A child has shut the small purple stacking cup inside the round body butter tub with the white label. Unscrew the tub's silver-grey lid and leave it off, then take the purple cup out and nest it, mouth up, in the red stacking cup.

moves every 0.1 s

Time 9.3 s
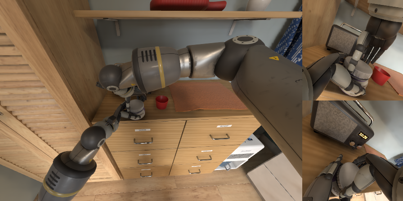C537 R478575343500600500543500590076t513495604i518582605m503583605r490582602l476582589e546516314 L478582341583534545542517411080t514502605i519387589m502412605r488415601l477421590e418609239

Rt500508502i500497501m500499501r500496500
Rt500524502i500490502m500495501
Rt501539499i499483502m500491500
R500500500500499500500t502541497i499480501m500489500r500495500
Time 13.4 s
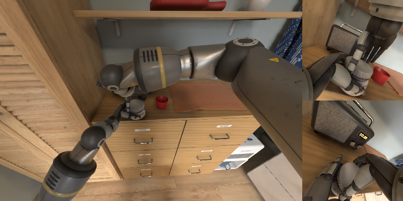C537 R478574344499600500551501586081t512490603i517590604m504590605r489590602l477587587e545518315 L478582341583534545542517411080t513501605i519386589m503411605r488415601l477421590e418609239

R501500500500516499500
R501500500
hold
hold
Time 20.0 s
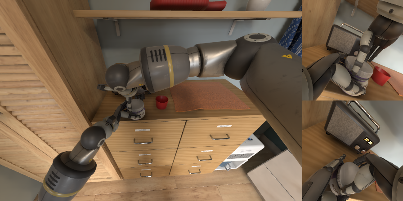C537 R478574343500600500513500599072t514499605i517583605m503583605r489579602l477579590e553515314 L478582341583534545542516411080t514501605i519386589m502411605r488415601l477421590e418609239

R500500498500453500500
R500500498500453500500
R500500498500452501500t499539495r501495500e533505493
R501501499500454501500
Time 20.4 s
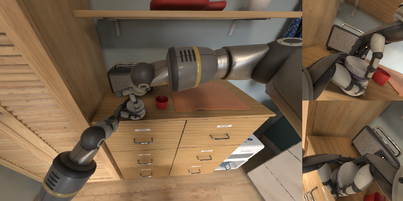C537 R478574342500600500445500583072t514499605i517583605m503583605r489579602l477579590e569517312 L478582341583534545542517411080t514501605i519386589m502411605r488414601l477421590e418609239

R501501499500458500500e517502495
R501500499500462500500
R500499499500476501500
R499498500500491501500
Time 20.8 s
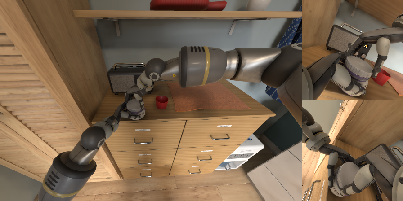C537 R479574342500600500411500545072t514499605i517582605m503583605r489579602l477579590e575519311 L478582341583534545542516411080t514501605i519386589m502411605r488415601l477421590e418609239

R499495500500498500500
R499494500
R500495500
hold
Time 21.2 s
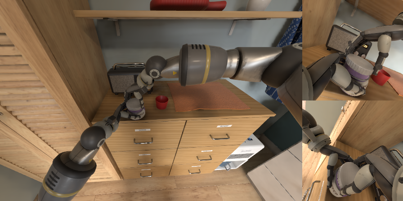C537 R478572342500600500410500543072t513498605i517582605m503583605r489579602l477579590e575519311 L478582341583534545542517411080t514501605i519386589m502411605r488415601l477421590e418609239

Rt499540495
hold
R500499500
R500493500
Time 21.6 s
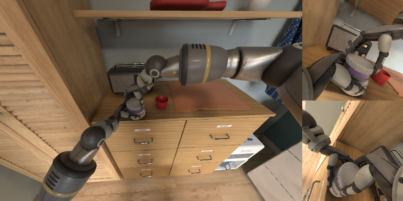C537 R478572342500600500410500543072t512499605i517582605m503584605r489580602l477579590e575519311 L478582341583534545542516411080t514501605i519386589m502411605r488415601l477421590e418609239

R501485501
R514480505500502500500
R528479510500505500500
R538484516500507500500e525492487
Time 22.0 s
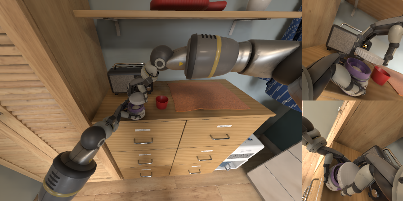C537 R484564344500600500411500546072t511499605i517583605m504584605r489580602l477579590e580516308 L478582341583534545542517411080t513501605i519386589m502411605r488415601l477421590e418609239

R540490520500509500500t502539496
R540496524500510500500
R539499526500510500500
R536501529500510499500t503539496
